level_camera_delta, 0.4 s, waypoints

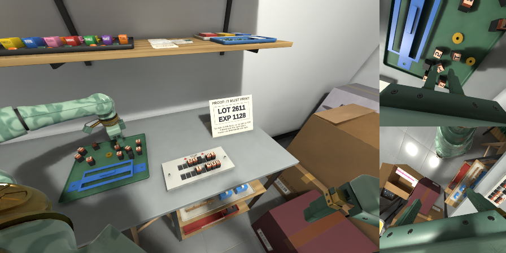R 287 287 51, 0 100 -1, -90 0 43, 110. L -334 454 423, 0 100 0, -53 1 85, 26. Base. Head 26 40. Camera 1344, 0 64 76, 100 0 0

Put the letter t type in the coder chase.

R500500500 L461515510501498501500 B500500500 E499500
